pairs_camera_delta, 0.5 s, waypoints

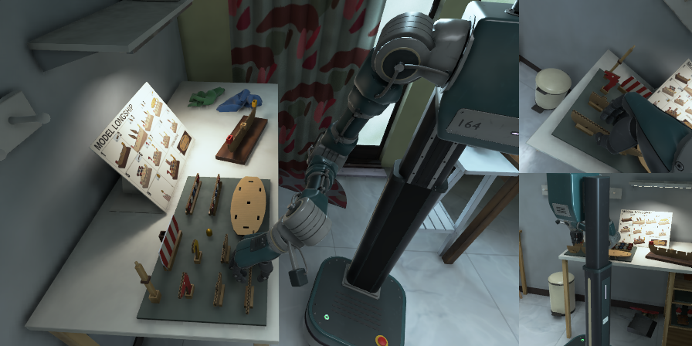R -18 244 634, -2 75 66, -100 -5 3, 24, tips 15 27 124, 21 66 125, 4 66 125, -12 67 122, -28 69 109. Base. Camera 695, 1 -75 -67

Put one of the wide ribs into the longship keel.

position x=-3 y=+19 z=+30 rotation rx=+0.6 ry=+0.4 rz=-0.4 grip=-1 index index_x=+0 index_y=+0 index_z=-1 middle middle_x=+0 middle_y=+0 middle_z=+0 ring ring_x=+0 ring_y=+0 ring_z=+0 little little_x=+0 little_y=+0 little_z=+0 | base forward=+0 left=+0 turn_left=+0.0
